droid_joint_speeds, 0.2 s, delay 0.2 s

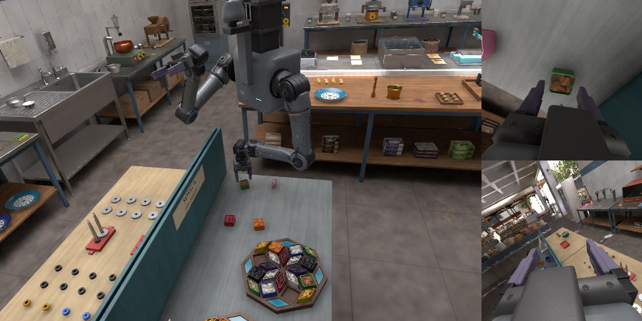R joints 55 1 -34 130 -2 -95 45, 502 -1 776, 95 30 -8, 27 -93 -26, 94. L joints -4 13 -74 103 19 -90 121, 149 -43 64, 0 1 -100, 91 -41 0, 65. Torso joints 603. Base. Camera 954 1166 1143, -46 -70 -55, -80 59 -8

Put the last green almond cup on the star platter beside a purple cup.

[0.00, 0.00, 0.00, 0.00, 0.00, 0.00, 0.00, 0.00, -0.03, -0.02, 0.03, -0.10, -0.01, 0.09, -0.02, 0.31, 0.000, 0.000, 0.000, 0.00]
